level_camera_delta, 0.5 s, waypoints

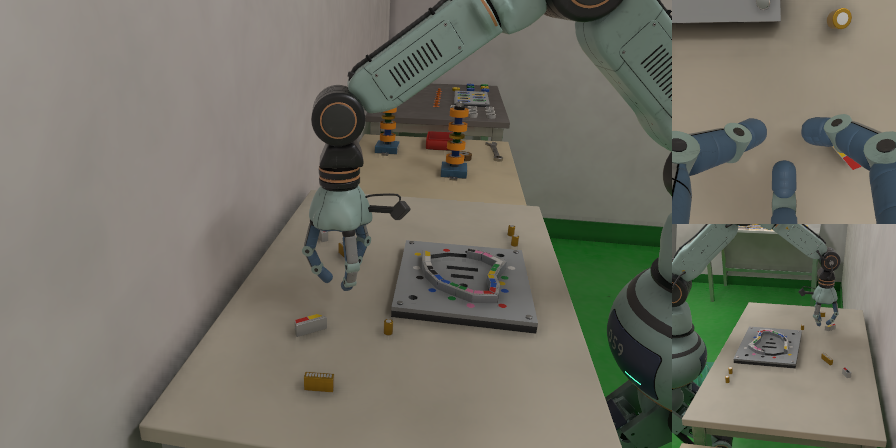R 9 417 752, 2 100 -1, -68 1 -73, 29, tips 0 -22 146, 20 11 146, -19 11 146. Base. Camera 484, 0 40 92, 100 0 0

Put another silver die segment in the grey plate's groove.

R436519441500425502499t500500500i500500500m500500500 B500500500
